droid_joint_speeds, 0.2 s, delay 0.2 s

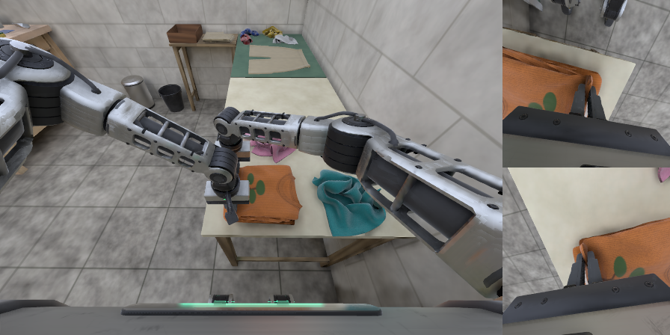R joints 71 -5 -94 54 76 -78 -118, 481 59 852, 0 -1 -100, -1 -100 1, 7. L joints 93 18 -127 111 79 -55 96, 334 60 850, 0 -1 -100, 0 100 -1, 7. Torso joints 468. Base. Head 0 52. Camera 115 0 1334, 62 0 -79, 0 -100 0

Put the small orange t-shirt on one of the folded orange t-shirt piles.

[0.00, 0.00, 0.00, 0.00, 0.00, 0.00, 0.00, 0.96, 0.00, 0.00, 0.00, 0.00, 0.00, 0.00, 0.00, 0.96, -0.001, 0.000, 0.000, 0.00, 0.00, 0.00]
